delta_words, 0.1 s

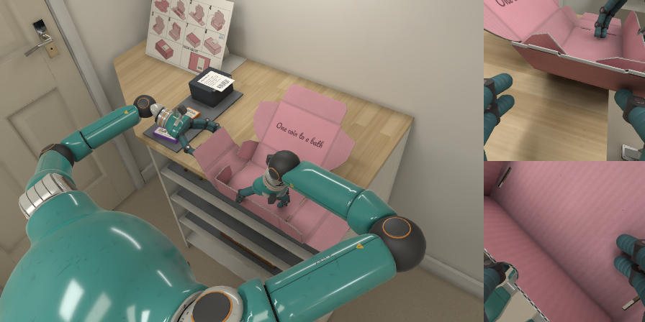R -32 875 647, -28 92 29, 96 26 10, 100, tips 0 -59 146, 12 58 147, -12 58 146. L -178 841 848, 83 40 -38, -40 -4 -92, 100, tips 0 59 146, 12 -58 146, -12 -58 146. Base. Camera 913, -7 74 67, 100 10 0

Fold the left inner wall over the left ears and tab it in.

R right 1 down 10 near 1 tipleft 2 open 4t500500500i500501500m500510499 L right 30 down 7 away 3 tipnear 9 cw 4 tipleft 3 close 1t500499500i500500500m500500500 B500500500
